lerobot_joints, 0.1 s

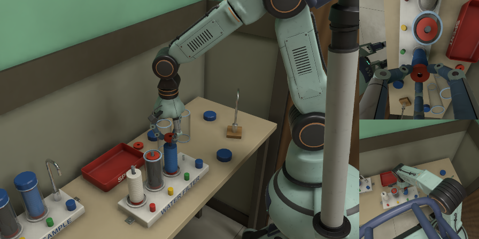R joints -8 4 116 -2 50 51, 379 54 998, 0 -1 -100, 75 -66 0, 34, tips 0 -23 146, 22 14 146, -23 12 146. Torso joints 243. Base. Camera 66 868 1619, 27 -80 -54, -95 -31 -2
{"j1.pos": -8.3, "j2.pos": 4.4, "j3.pos": 116.2, "j4.pos": -2.1, "j5.pos": 50.2, "j6.pos": 51.0, "grip.pos": 24, "thumb_x.pos": 0.0, "thumb_y.pos": -22.8, "thumb_z.pos": 146.2, "index_x.pos": 22.2, "index_y.pos": 13.5, "index_z.pos": 146.2, "middle_x.pos": -22.6, "middle_y.pos": 12.5, "middle_z.pos": 146.3, "t1.pos": 243.4, "forward.pos": 0.0, "left.pos": 0.0, "turn_left.pos": 0.0}

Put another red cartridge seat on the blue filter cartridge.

{"j1.pos": -8.3, "j2.pos": 5.1, "j3.pos": 116.6, "j4.pos": -2.2, "j5.pos": 49.1, "j6.pos": 51.0, "grip.pos": 13, "thumb_x.pos": 0.0, "thumb_y.pos": -17.4, "thumb_z.pos": 144.2, "index_x.pos": 14.8, "index_y.pos": 9.9, "index_z.pos": 143.3, "middle_x.pos": -15.9, "middle_y.pos": 9.2, "middle_z.pos": 143.5, "t1.pos": 243.4, "forward.pos": 0.0, "left.pos": 0.0, "turn_left.pos": 0.0}
